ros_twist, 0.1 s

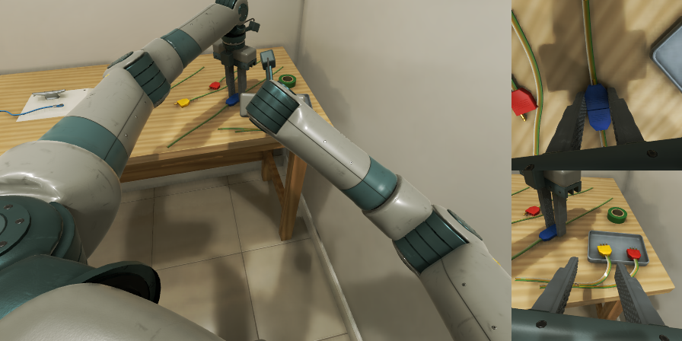R 633 324 112, 72 40 -56, 49 -87 0, 54. L 739 514 13, 0 0 -100, -5 -100 0, 31. Camera 122 46 523, 55 35 -76, 54 -84 0

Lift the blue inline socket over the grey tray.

right_twist: {linear: {x: 0.000, y: 0.000, z: 0.000}, angular: {x: 0.00, y: 0.00, z: 0.00}}
right_gripper: {position: 0.054}
left_twist: {linear: {x: -0.006, y: -0.028, z: 0.154}, angular: {x: -0.01, y: 0.02, z: 0.09}}
left_gripper: {position: 0.021}
